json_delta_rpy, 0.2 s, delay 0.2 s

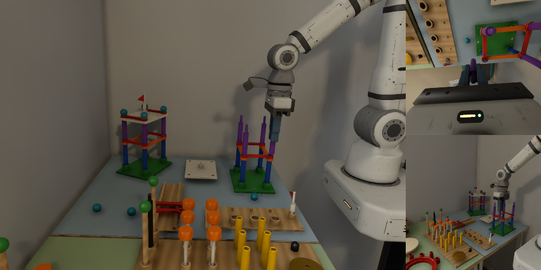R 379 29 186, 0 1 -100, 2 -100 -1, 15. Camera 585 856 433, 0 -96 -29, -100 -1 4

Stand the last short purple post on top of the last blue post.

{"arm": {"position": {"x": -0.8, "y": -4.8, "z": -4.6}, "grip": 0.00}}
